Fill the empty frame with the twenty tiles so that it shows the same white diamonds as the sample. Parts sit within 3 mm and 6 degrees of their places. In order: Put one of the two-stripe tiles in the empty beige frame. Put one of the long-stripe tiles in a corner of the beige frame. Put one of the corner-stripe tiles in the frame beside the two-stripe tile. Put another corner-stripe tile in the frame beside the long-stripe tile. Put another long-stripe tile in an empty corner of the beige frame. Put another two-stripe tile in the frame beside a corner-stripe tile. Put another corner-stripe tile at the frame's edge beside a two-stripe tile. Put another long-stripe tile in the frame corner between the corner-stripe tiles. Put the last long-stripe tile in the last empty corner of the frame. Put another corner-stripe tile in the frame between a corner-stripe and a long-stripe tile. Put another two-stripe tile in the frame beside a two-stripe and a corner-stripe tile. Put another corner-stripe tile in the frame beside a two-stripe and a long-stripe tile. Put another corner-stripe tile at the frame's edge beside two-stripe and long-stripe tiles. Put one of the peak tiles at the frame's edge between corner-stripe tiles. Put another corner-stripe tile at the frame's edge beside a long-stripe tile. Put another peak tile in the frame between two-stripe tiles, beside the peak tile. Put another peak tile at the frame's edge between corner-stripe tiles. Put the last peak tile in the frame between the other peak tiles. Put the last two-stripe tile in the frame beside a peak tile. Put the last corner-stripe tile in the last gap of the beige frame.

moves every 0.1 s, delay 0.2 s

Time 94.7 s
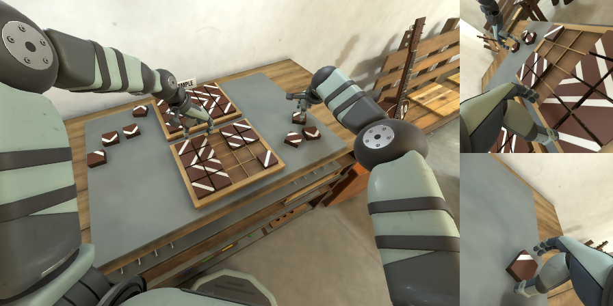C552 R564614393499600499522501598065t513500605i520578605m505578605r492534555e559557300 L469610361483598492414481452065t513500604i520422605m505422605r491466553e440518297

L452498532505475498500
L449499533505474498500
L449499533505474498500
L449499534505474498500
L449499533505474497500
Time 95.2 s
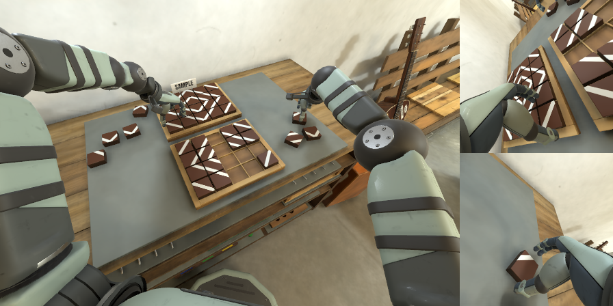C552 R564615393499600499522501598065t513500605i520578605m505578605r492534555e560557300 L445608377490599494442490419066t513500604i520422605m505422605r491466555e431521298

L449499533505474497500
L450500533504474497500
L455503530503476497500
L461507526502479497500
L472512518502485498500
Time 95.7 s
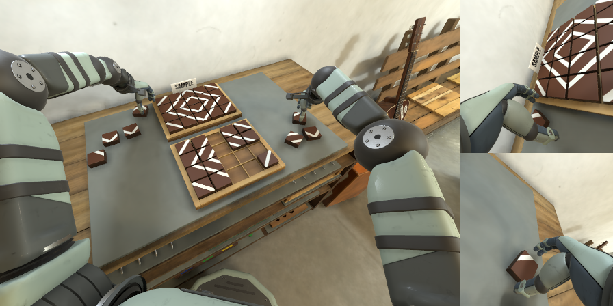C552 R564614393500600499522501598065t513500605i520578605m505578605r492534555e560557300 L417609396497600498486498401066t513500604i520422605m505422605r491466555e423532305

L483516510502490499500
L493513504501495500500
L498508501
L500503499
L501500498
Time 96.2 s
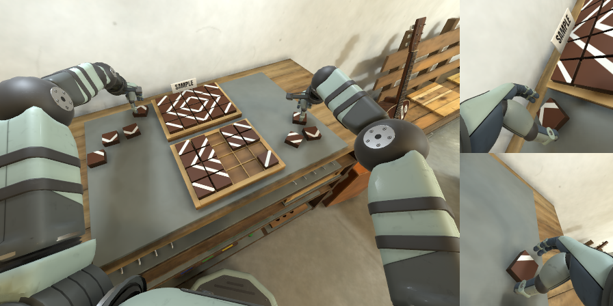C552 R564614393500600499522501598065t513500605i520578605m505578605r492534555e560557299 L406616404500600500508500400066t513500604i520422605m505422605r491466555e421546311

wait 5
L502499498
hold
hold
L501498498
hold
L501501498t500496500i500504500m500503500
L500507497t500494500i500506500m500505500
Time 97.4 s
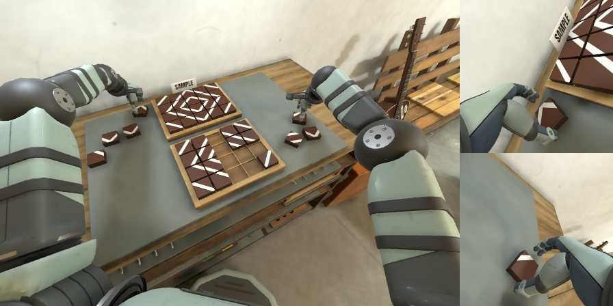C552 R564615393500600499522501598065t513500605i520578605m505578605r492534555e560557299 L406616404500600500507500400066t513500604i520422605m505422605r491466555e421546311

L500510497t500494500i500506500m500505500
L500509498t500494500i500506500m500505500
L500505498t500495500i500506500m500505500
L501501498t500495500i500505500m500505500
L501500498t499500500i501500500m500505500
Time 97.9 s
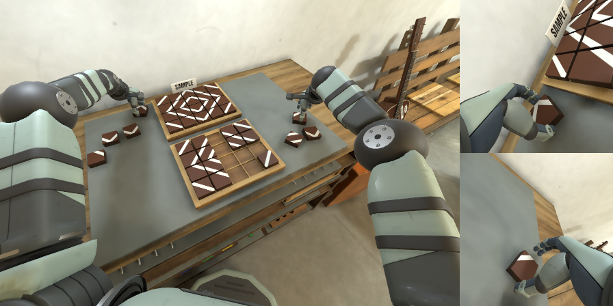C552 R564614393500600499522501598065t513500605i520578605m505578605r492534555e560557299 L406621404500600500507500400051t513493604i520430605m505428605r491466555e420548311

Lm500505500
Lt500494500i500503500m500502500
Lt501486499i499506500m500504499r500500498
Lt502481498i499508499m500506498
Lt501483498m500507498r500500497
Lt501483498i499509499m500508498
Lr500500498
Lr500500498
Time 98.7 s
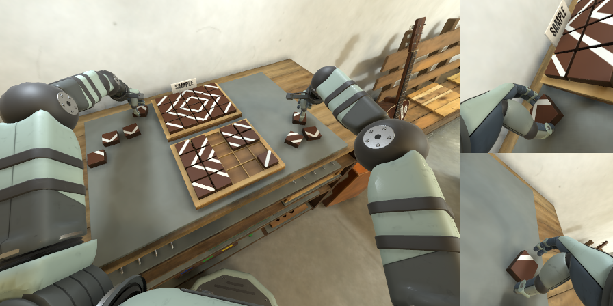C552 R564614393500600499522501598065t513500605i520578605m505578605r492534555e560557299 L406621404500600500507500400046t513490604i520432605m505432605r491466552e420548312

L501496499
L501492499r500500498
L503486497
L505481495r500499498
L513476492500498500500
L525475487500496499500
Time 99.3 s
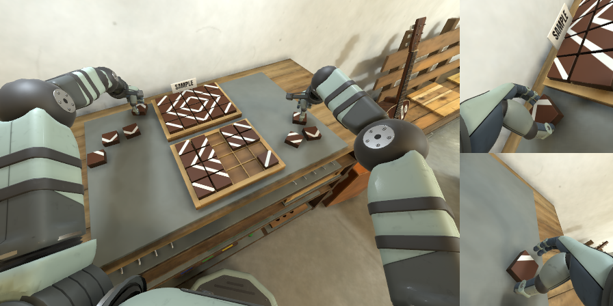C552 R564615393500600499522501598065t513500605i520578605m505578605r492534555e560557299 L406616403500600500507500400045t513490605i520432605m505432605r491466549e421545310

L539479480500494498500
L551488473499493498500r500499499
L557495469498492497500
L558498469498491497500
L558499469498491497500
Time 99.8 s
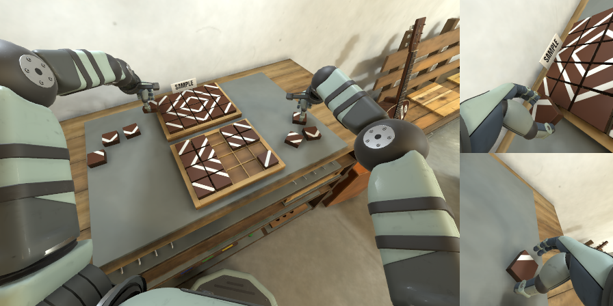C552 R564614393499600499522501598065t513500605i520578605m505578605r492534555e560557299 L425608394503600499517499401045t513490605i520432605m505432605r491465548e428530305

L559499469498491497500
L559499469498491497500e528490492
L559499469498491497500
L555500471498492497500
L551499473498493497500
